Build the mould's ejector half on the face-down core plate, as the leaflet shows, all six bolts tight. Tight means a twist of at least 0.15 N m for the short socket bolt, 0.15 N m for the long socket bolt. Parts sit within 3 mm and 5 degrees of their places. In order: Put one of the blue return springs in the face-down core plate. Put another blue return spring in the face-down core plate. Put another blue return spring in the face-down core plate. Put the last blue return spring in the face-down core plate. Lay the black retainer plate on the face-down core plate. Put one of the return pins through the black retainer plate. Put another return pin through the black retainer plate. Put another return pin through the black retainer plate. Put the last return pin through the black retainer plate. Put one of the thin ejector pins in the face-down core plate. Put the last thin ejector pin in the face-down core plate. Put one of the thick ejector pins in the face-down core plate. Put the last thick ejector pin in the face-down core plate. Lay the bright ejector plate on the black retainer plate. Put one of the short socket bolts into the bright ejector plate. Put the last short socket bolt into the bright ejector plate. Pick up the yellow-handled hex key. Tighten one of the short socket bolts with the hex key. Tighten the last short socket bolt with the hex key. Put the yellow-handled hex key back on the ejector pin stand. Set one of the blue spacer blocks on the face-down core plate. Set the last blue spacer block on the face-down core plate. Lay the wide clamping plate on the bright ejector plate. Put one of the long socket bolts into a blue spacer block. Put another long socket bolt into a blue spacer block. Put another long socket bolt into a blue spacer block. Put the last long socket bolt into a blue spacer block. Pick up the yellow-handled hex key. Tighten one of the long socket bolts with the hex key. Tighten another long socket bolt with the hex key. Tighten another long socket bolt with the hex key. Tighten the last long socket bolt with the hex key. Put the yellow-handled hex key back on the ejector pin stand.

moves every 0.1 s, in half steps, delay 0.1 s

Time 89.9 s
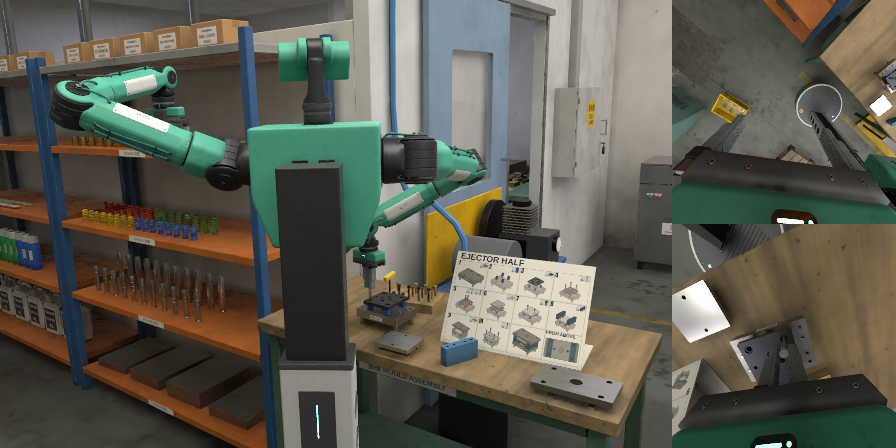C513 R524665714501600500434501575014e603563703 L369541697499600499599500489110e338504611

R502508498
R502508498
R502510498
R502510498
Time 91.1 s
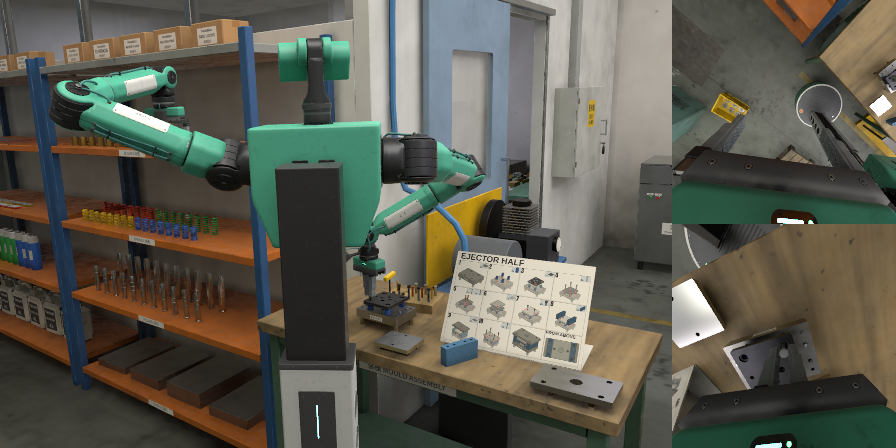C513 R524672714501600500434501575014e602567703 L369541697499600499599500489110e338504611

R502510498
R502510498
R502508498
R502508498
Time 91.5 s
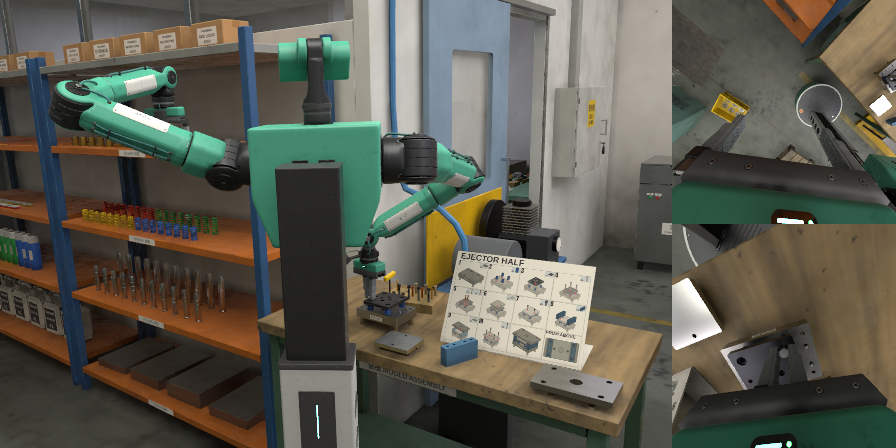C513 R524674714501600500434501575014e601569703 L369541697499600499599500489110e338504611

R502506498
R502502498
hold
hold
R502500498500500500510
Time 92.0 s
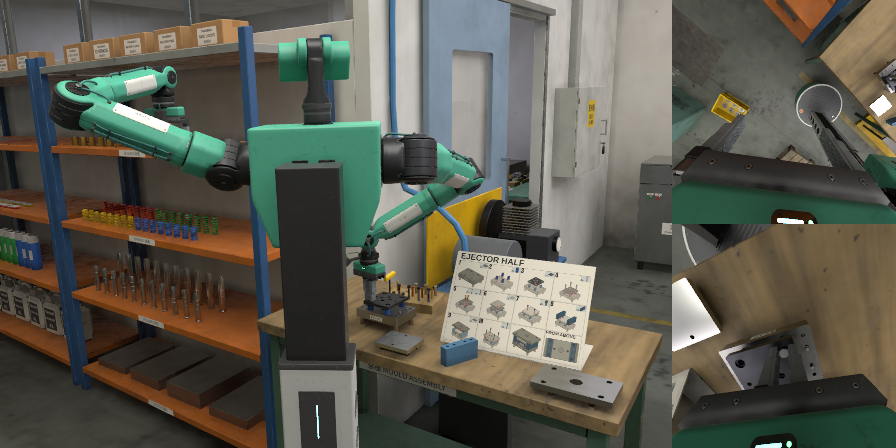C513 R524675714501600500434501575014e601570703 L369541697499600499599500489110e338504611

R502500498500500500509
R502498498
hold
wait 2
R502486498
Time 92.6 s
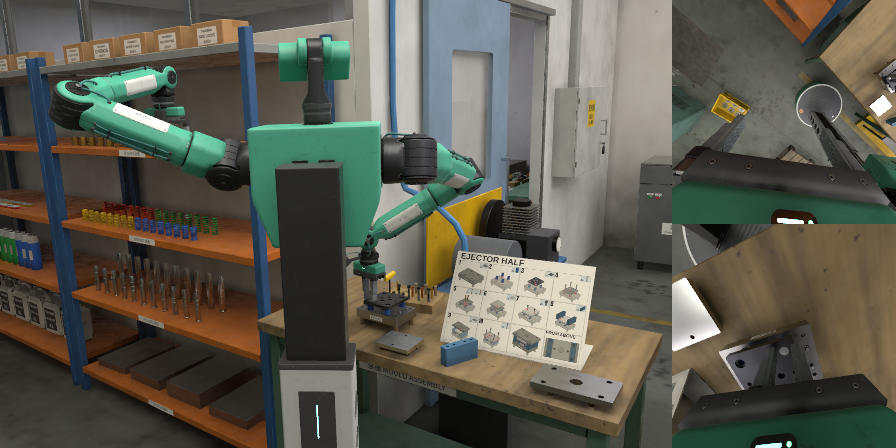C513 R524675714501600500434501575023e601570703 L369541697499600499599500489110e338504611

R504474500
R514462513
R527460527e518462498
R546476547
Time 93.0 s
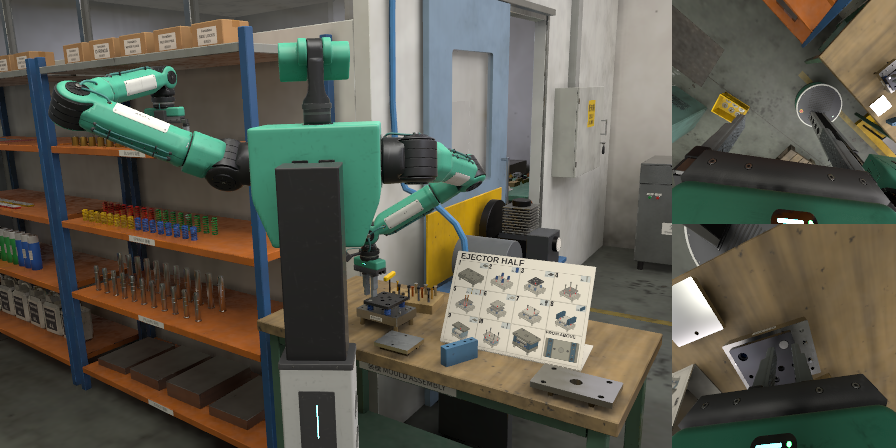C513 R525670715501600500434501575023e603567702 L369541697500600499599500489110e338504611

R560494566
R567502575
R569504577
R569504579
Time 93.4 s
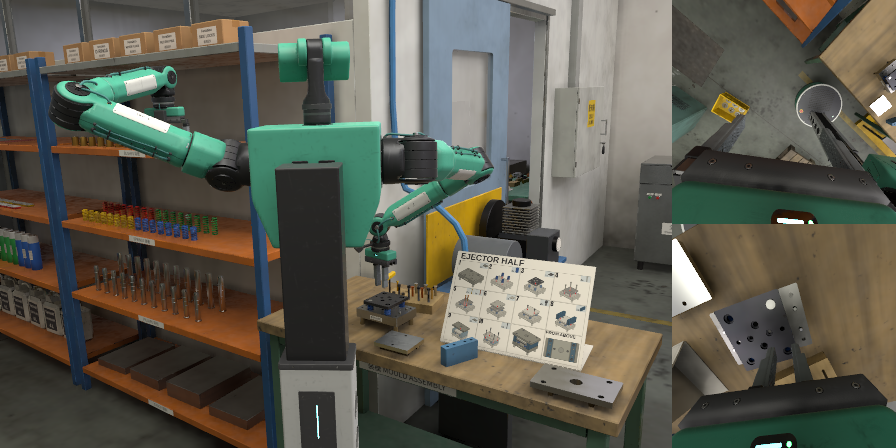C513 R537668729501600500434501575023e608561700 L369541697499600499599500489110e338504611

R569502579
R569502579
R569504577502500502500e500502500
R567504573
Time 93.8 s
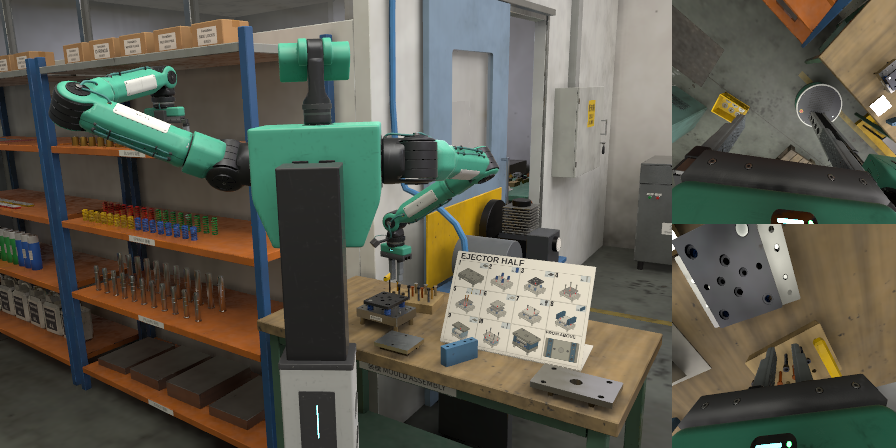C513 R552669746501600499434501575023e611561698 L369541697500600499599500489110e338504611

R562502569
R556504562
R546506553
R537516540
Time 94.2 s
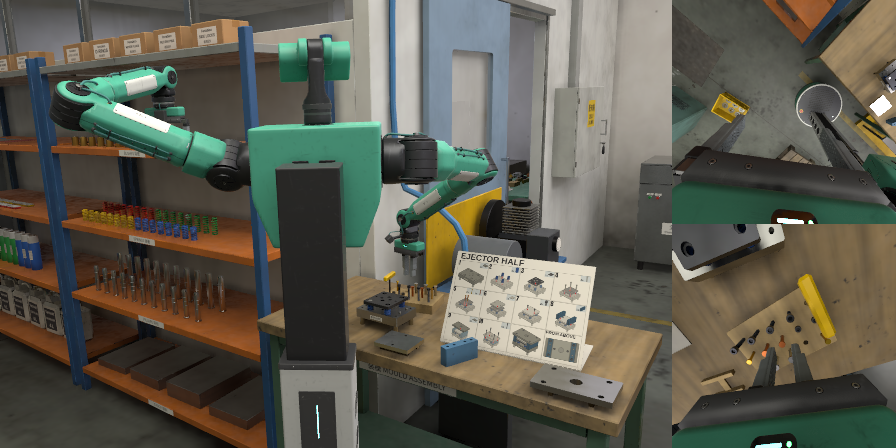C513 R565670762500600500434501575023e610563698 L369541697499600499599500489110e338504611

R528526529
R516528514
R509522505
R502516500
